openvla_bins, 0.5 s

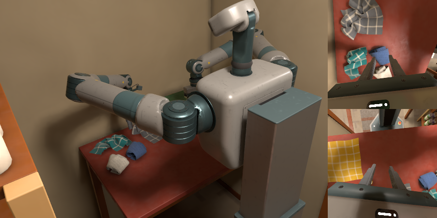R 184 35 1483, 13 93 35, -94 22 -25, 50. L -152 98 1502, 17 89 42, 77 15 -63, 50. Base. Camera 980, -7 -86 -50

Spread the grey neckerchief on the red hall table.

128 128 128 128 128 128 99 161 98 135 145 179 169 99 128 128 128
